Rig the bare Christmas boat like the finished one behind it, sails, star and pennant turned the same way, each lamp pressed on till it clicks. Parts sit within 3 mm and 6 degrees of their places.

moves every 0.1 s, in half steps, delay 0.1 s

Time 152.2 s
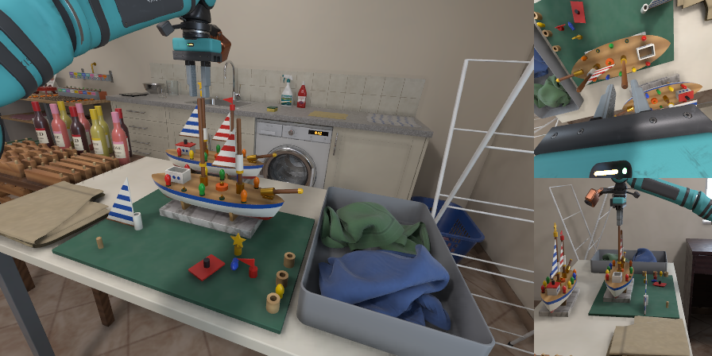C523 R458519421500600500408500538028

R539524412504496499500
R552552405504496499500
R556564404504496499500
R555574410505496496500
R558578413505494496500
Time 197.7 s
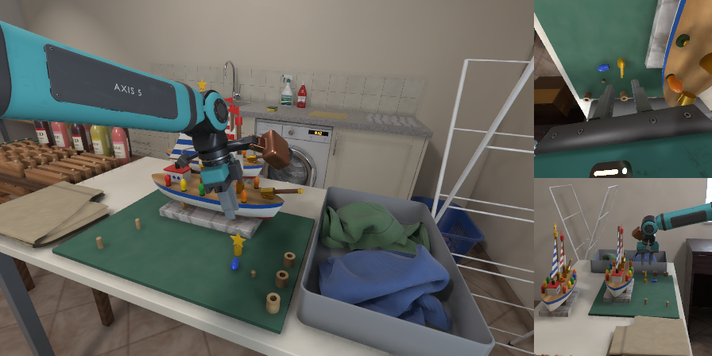C523 R485582378526596497509500600031

R503526498
R502514499
hold
hold
hold
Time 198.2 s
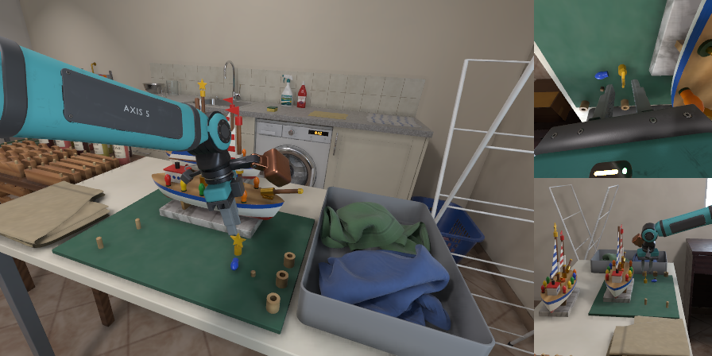C523 R486590378526597498509500600031

R502510499
R503524498
R506542498
R506550498
R506552498
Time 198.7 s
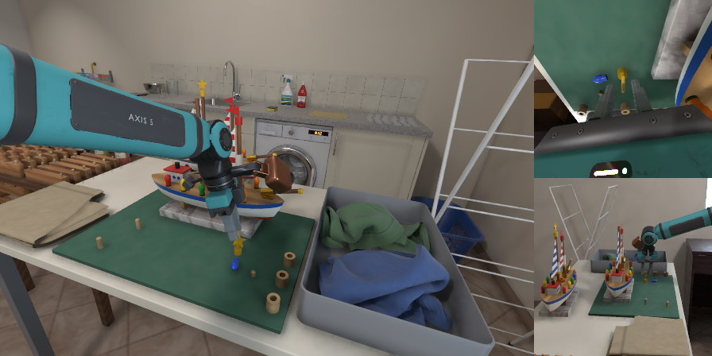C523 R486595378526597498509500600031

R506546498
R503536498
R503526498
R502514499
R500508497
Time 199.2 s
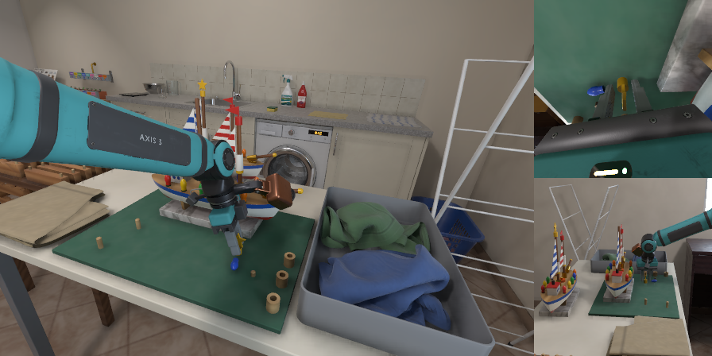C523 R488605378526597498509500600031

R499504498
R499502498
hold
R499498498500500500469
R499498498
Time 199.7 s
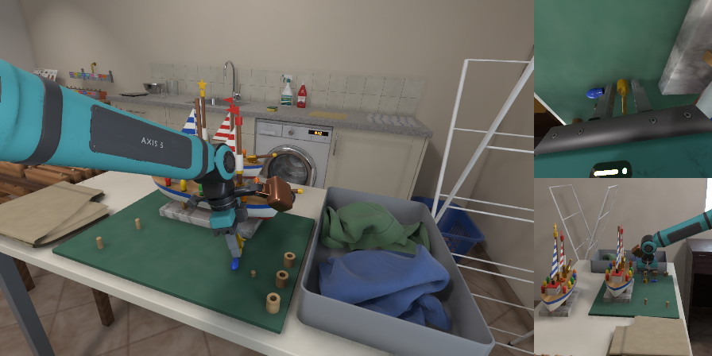C523 R488606378526597498509500600030

hold
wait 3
R499482498
R498462501
R495426504
R492400509
